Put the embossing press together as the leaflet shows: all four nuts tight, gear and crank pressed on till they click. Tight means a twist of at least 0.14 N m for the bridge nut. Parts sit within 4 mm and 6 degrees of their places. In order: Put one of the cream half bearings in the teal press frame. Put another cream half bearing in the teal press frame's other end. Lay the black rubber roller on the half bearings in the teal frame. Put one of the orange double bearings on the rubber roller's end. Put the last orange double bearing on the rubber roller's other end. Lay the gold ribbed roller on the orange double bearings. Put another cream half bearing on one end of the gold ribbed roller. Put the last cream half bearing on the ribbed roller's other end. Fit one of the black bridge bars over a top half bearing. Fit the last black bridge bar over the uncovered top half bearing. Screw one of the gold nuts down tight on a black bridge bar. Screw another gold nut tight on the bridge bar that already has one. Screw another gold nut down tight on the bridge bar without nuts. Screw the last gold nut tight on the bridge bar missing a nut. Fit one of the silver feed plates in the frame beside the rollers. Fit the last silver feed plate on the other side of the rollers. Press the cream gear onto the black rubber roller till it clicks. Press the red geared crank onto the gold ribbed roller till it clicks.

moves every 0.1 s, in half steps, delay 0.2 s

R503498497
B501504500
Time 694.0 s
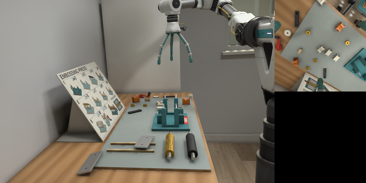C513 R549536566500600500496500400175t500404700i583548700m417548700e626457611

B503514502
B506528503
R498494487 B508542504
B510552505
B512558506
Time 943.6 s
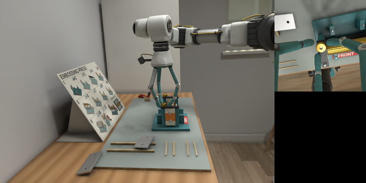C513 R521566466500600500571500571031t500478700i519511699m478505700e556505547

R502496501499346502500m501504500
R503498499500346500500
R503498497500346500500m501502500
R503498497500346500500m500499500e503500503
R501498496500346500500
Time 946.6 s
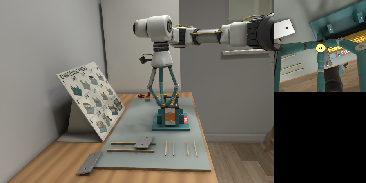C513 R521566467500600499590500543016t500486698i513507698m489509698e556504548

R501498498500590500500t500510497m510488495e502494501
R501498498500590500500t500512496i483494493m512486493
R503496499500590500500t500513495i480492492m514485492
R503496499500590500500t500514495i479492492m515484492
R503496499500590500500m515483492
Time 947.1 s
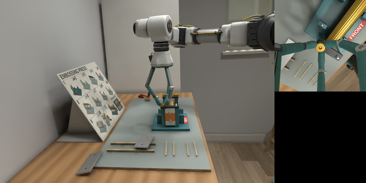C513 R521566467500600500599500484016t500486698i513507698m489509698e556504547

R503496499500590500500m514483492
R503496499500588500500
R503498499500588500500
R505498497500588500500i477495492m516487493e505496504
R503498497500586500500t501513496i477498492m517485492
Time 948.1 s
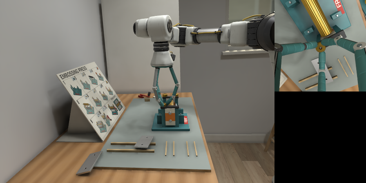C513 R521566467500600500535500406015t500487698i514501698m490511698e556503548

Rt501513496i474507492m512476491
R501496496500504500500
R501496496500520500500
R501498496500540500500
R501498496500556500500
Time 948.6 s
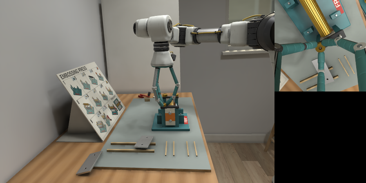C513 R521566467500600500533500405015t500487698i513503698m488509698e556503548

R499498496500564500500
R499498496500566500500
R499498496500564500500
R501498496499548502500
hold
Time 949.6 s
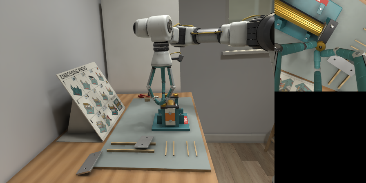C513 R521566467500600500479500402014t500487698i490510691m491491694e556503547

Rt500509497i508493502m507507500
Rt500497500i520500506m494514504
Rt500489501i529505507m485519506
Rt500487502i531507508m485519506
Rt500490501i531505507m489516503
Rt500497500i515500502m497506500
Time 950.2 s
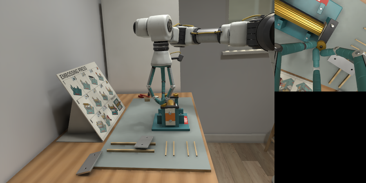C513 R520565467499600500479499402016t500483699i497512694m486500697e556503548

Ri502497500m500502500
Ri496497499m502499500
hold
hold
hold
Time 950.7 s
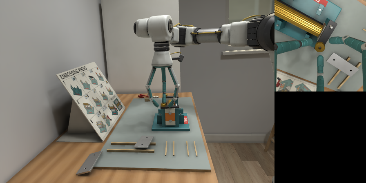C513 R521566467500600500479500402040t500475699i524513700m478513700e556503548

R501498498500452500500e505494504
R501496498500404500500
R500496500502364501500
R503498499502348501500
R503498499502344501500
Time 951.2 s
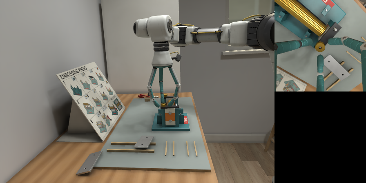C513 R521566467500600499508499400038t500475699i522513699m478513700e556503548

R503498497502342501500t500503500i498499500m503498500
R503498499502340501500t500508500i493496500m505497500
R503498499500348500500t500510500i491495500e505500504
R501498498500388500500t500505500i496498500m505497500
R501496498500440500500t500503500i497498500m505497500
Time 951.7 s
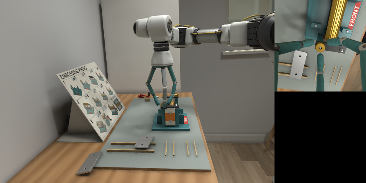C513 R521566467500600500592500460028t500480699i518510699m482511700e556504548

R501496496500500500500t500504499i495497498m506496498
R503498497500544500500t500511496i487492495m513492495
R503498499500572500500t500515495i481489493m518489492
R503498499500582500500t500511496i485492494m514491494
R503496499500586500500i484493494
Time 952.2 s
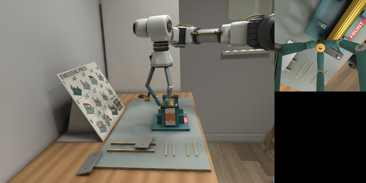C513 R521566467500600500598500481017t500486699i513507699m487508699e556504548

R503496499500588500500t500513496i480494493m513489494
R503496497500588500500t500511497i483497495m511488495
R503496497500588500500i483500495m510486495e503496503
R503496497500586500500t500510496i482501494m509484494
R501496496500582500500t500512496i480503494m509481494
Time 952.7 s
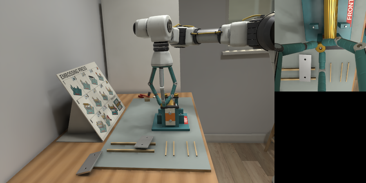C513 R521566467500600500571500429015t500487699i514502698m490511699e556504548

R501496496500560500500i480505495m508479494
R501496496500536500500t500514495i478507494m509476493
Ri480509495m507474493
Rt500511496i484510496m506477493
Rt501509497i486510497m505478495
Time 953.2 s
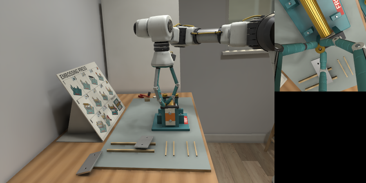C513 R521566468500600500535500406014t500488698i511498697m491514699e556503548

Rt501508497i487510497m505479495
Rt500506498i493502498m507490497
Rt500502499i497502499m501495499
Rt500499500i500501500m499500500
Ri500502500m497500500
Rt500499500i500502500m497500500
Rt500498500i500503500m497500500
Rt500494500i505507500m494501500
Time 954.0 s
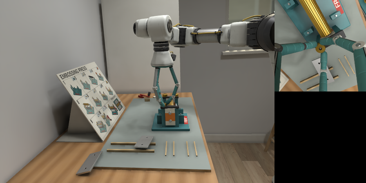C513 R521566467500600500533500406018t500486698i514498698m490515699e556503548

Rt500491501i508512501m492500501
Ri509514502m493499501
Ri504509502m495498501
Ri500503501
Rt500499500m498499500
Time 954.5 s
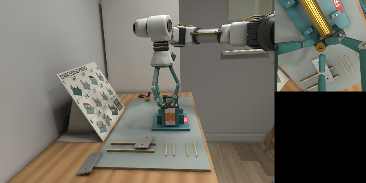C513 R521566467500600500533500406035t500477699i522509699m481515699e556503548

Rm499499500
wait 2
R503492499
R503484503500498500500
R505470518500492500500
R508462539500486500500t500502500i498499500m501499500
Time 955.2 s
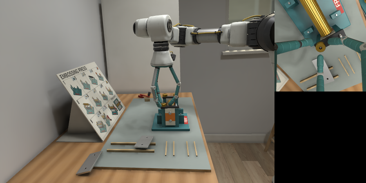C513 R521565467500600500533500406037t500475699i522512700m478513700e556503548

R514460572500476500500t500504499i493496498m506496498
R520466601500466500500t500501500i499499500m501499500
R524478628502456501500
R526486641502452501500e625502574
R528494648502450501500i501501500e633502569
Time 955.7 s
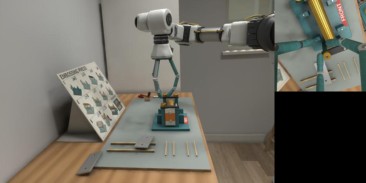C513 R523559479500600499546500411031t500477699i518510699m481510699e564502554

R529500648502448501500e640500562
R529510648502448501500e635506550
R528520646502448501500
R526532645502450501500
R525542643503450499500
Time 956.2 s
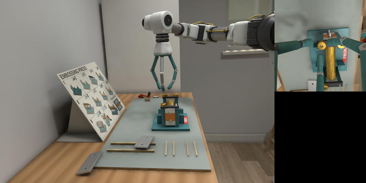C513 R528559509500600499574500433034t500477699i520512699m480511700e590502568

R526548641503450499500
R526550641502450501500
R526552641502450501500
R528552641502450501500
R528552641502452501500
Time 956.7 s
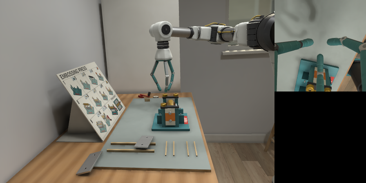C513 R532568538500600499592500461034t500477699i520512699m480511700e612504572

R526552641502452501500
R525548630502454501500
R523542617502460501500
R520532588502468501500e521504500
R514522561502478501500
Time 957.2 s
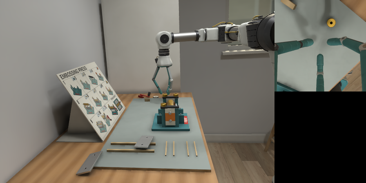C513 R537579565500600499600500493034t500477699i520512699m480511700e625503573

R508510534
hold
hold
hold
hold
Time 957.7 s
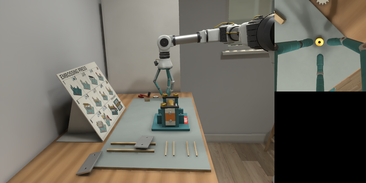C513 R538583576500600500600500505034t500477699i520512699m480511700e628504573

R501500498
R499506497
R497516497
R497522497
R499526497
R501526498
R501522498
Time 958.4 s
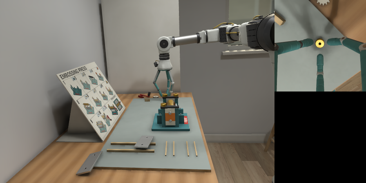C513 R538585576500600500600500505034t500477699i520512699m480511700e627504573

R501516498
hold
hold
hold
Rt500502500i498499500m503499500
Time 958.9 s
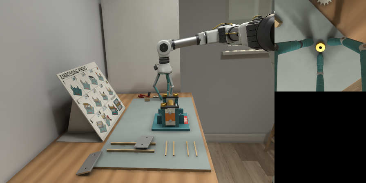C513 R538590576500600500600500505034t500477699i520512699m480511700e626504573

Rt500504500i496498500m505498500
Rt500504500
Rt500504500i496498500m504497500
Rt500504500i496498500m503498500
Rt500501500i499500500m501499500
Rt500504499i494496498m507496498
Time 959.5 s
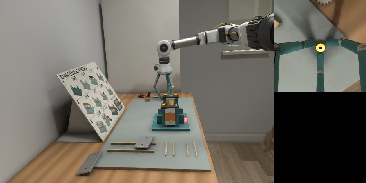C513 R538590576500600500600500505024t500481699i516509699m485509700e626504573

Rt500508497i489494496m512493495
Rt500512496i484491494m516491494
hold
hold
R501490498i486492495m513491495
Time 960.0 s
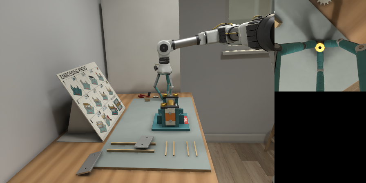C513 R538590576500600500600500505017t500485698i513507699m488507699e626504573

R501482496500498500500
R502468488500488500500
R502458475500476500500
R500450456500456500500
R498448436500436500500
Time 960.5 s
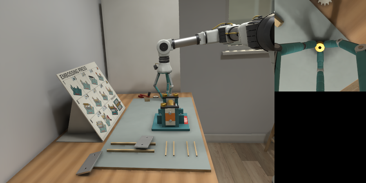C513 R537588576500600500600500507016t500485698i512507699m489507699e627504573

R498450417500418500500
R497454406500406500500
R497458400500400500500
R497458398498398499500
R498458396498396499500
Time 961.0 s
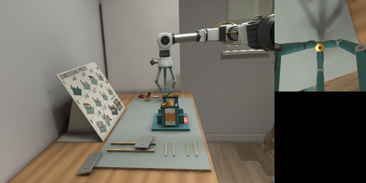C513 R537579564500600500588500548016t500485698i512507699m489507699e626503573

R498458396498396499500
R497458398500396500500
R497460398500396500500
R497460398500396500500
R496460396500396500500
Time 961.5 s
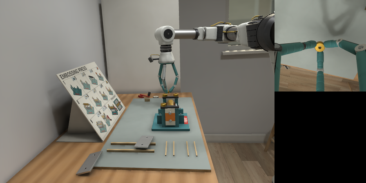C513 R536571544500600500534500594016t500485698i512507699m489507699e620503573

R498458396500396500500
R496458396500398500500i487491495m513490495e435498493
R497460398501398498500e429494492
R497460398501396498500e428488489
R497466398500396500500e424492482
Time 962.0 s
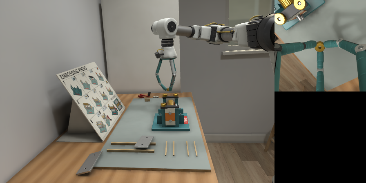C513 R535564524499600500464500593016t500485698i512507699m489507699e609504572

R497470398500396500500e424496482
R500480397498396499500e423494477
R498486396500396500500e420496474
R498490396500396500500
R498492396500396500500
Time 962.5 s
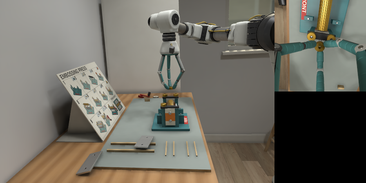C513 R534558504500600500411500546016t500484698i512507699m489506699e592502568

R498494396500396500500
R497496398498398499500
R497496398498398499500e417498450
R499498401500400500500e419500446
R498502409500410500500e428498449
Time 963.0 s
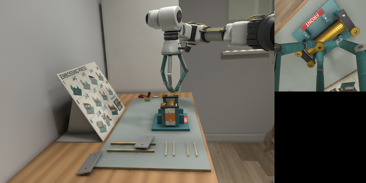C513 R533557484500600500403500477016t500484698i512507699m489506699e573502560

R499510424500424500500
R501518446500446500500
R503524465499464502500
R502522482
R501518492
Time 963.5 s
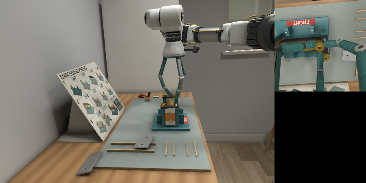C513 R533558467500600500432500427016t500484698i512507699m489506699e559502550

Rm512490494
hold
hold
hold
R503500497
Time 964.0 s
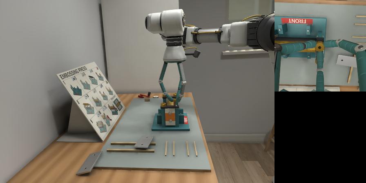C513 R532562465500600500438499421016t500484698i512507699m489506699e557503549

R503502497
R503506497
R503508497
R503508497
R503508497
R501506496
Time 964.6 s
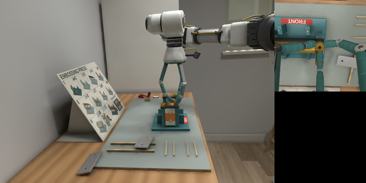C513 R533563465500600500438499421016t500484698i512507699m488506699e557504549

R501506496
R501506496
hold
R503502499
hold
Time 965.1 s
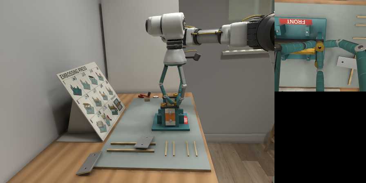C513 R533565465500600500438500421016t500484698i512507699m488506699e557505549

hold
R503500499500550500500
R503500499500598500500
R502500501500638500500e506498506
R502500501498654499500
R502500501498660499500
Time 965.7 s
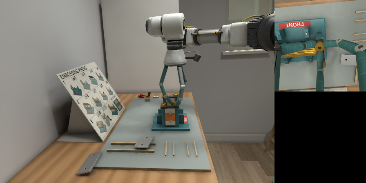C513 R533565465499600500424499435016t500484698i512507699m489506699e557505549

R504500501498662499500e509496505
R504500499500662500500
R504500499500662500500
R504502499500662500500m511489495e507494504
R504502499500662500500
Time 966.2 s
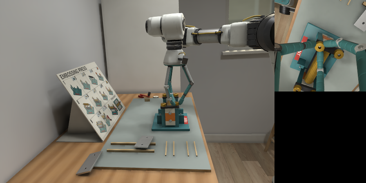C513 R533565465500600500406500535016t500484698i513506699m489506699e558504549

R505500497500664500500
R505500497500664500500
R505500497500664500500e506496506
R505502497500662500500
R504500495500662500500
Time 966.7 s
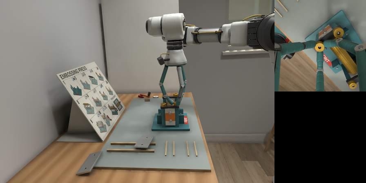C513 R533565465500600500490500599016t500484698i513506699m489506699e558503549

R504500495500662500500e506492506
R504500495500662500500
R504502495500662500500
R502502494498662499500
R501502496498662499500e508496507
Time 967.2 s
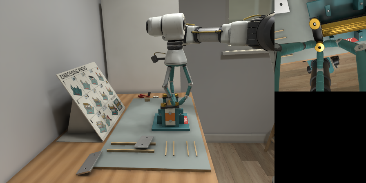C513 R533565465500600500584500554016t500484698i513506699m489506699e558502549

R501500496498664499500
R501500496501664498500
R499500496501664498500
R499502497501662498500e503498503
R501502498500662500500
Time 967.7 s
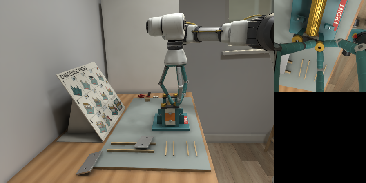C513 R533565465500600499586500449016t500484698i513506699m489506699e558501549

R501502498500654500500t500508498i490494496m508492497
R501502498500610500500t500503499i497498499m503497499
Rt500499500i501500500m499500500
R503500499500522500500t500499500i501501500m499500500
R503500499t500498500i502501500m498500500
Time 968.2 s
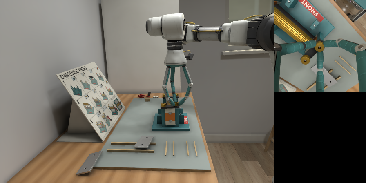C513 R533565464500600500499500400016t500484699i513506699m488506699e558500549

Rt500498500i502501500m498501500
Rt500497500i502501500
Rt500499500
Ri502502500m497502500
R503498497500492500500t500500501m497502500
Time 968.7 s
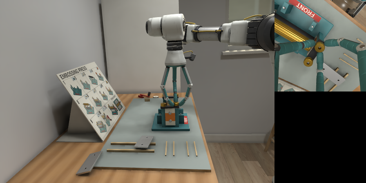C513 R533566465500600499490499401024t500480699i516508699m485508699e558500549

R503496499500452500500t500499500i502502500m497502500e507496504
R503496499502404501500t500499500
R502494501502366501500t500499500
R503496499502348501500i500500501
R503498499500340500500e505508504
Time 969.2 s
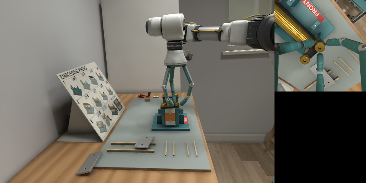C513 R533565465500600500519500402029t500479699i518510699m482510699e558500549

R503498499500338500500
R501498498500338500500
R501498498501338503500
R501498498501338503500e505504504
R503498497501338503500
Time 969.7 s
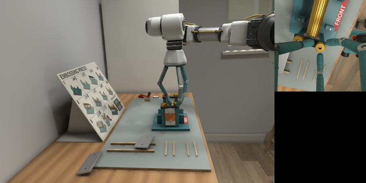C513 R533565465500600499596499472029t500479699i518510700m482510699e558501549

R503498497502338501500
R503498497500338500500
R501498498500338500500e505508504
R501498498500338500500
R503498499500338500500
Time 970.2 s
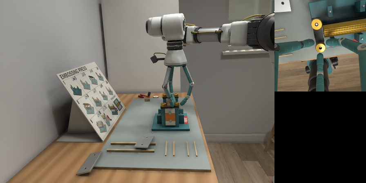C513 R533565465500600500568500574029t500479699i518510700m482510699e558502549

R503498499502338501500e504506506
R503498499502338501500
R503496499499338502500
R501496496500338500500e506504506
R503498499500338500500
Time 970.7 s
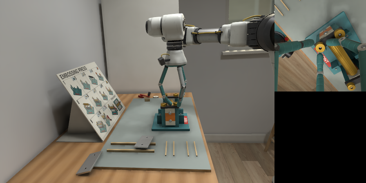C513 R533565465500600500464500593029t500479699i518510700m482510699e558503549

R503498499502338501500
R503498497502338501500
R501498496500338500500e505504504
R501498496500338500500t500502500i497498499m502499500
R501498498500338500500t500504500i495497499m504498500
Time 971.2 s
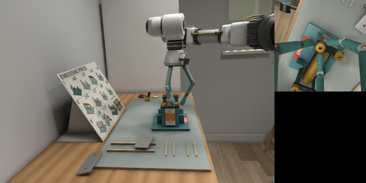C513 R533565465500600500400500509029t500479699i518510700m482510699e558504549

R503498499502346501500t500504500i495497500
R503498499502388501500t500504500m504498500
R503498497500442500500t500503499i497498499m503498499
R503498499500522500500t500507498i491495496m509495497e506496506
R501498498500588500500t500509497i488493495m512493495
